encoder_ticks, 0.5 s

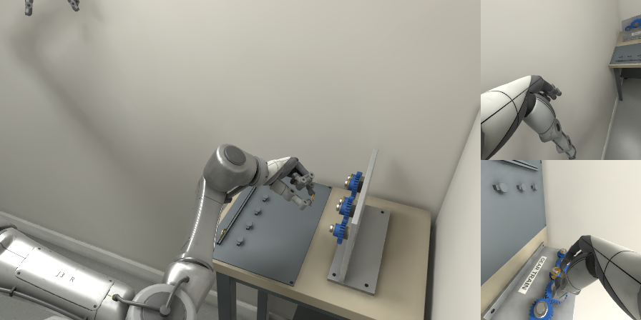R joints 48 54 -50 105 10 -68 5, 772 -329 143, 53 -66 -53, 78 62 1, 10, tips 17 33 123, 18 69 124, 7 48 69, -11 46 62. L joints 34 99 29 128 110 -106 52, 396 404 451, 0 0 -100, -100 0 0, 104, tips 9 10 133, 25 -112 135, 6 -113 135, -11 -113 131. Torso joints 680. Base. Camera 280 -862 758, 40 71 -58, 87 -49 0
2597,2661,1485,3244,2163,1273,2102,10,17,33,123,18,69,124,7,48,69,-11,46,62,2439,3173,2373,3500,3298,845,2636,104,9,10,133,25,-112,135,6,-113,135,-11,-113,131,680,0,0,2048

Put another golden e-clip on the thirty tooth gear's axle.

2621,2685,1486,3184,2196,1339,2075,0,16,38,120,18,64,122,7,48,69,-11,46,62,2439,3173,2372,3500,3299,845,2635,104,9,10,133,25,-112,135,6,-113,135,-11,-113,131,680,0,0,2048
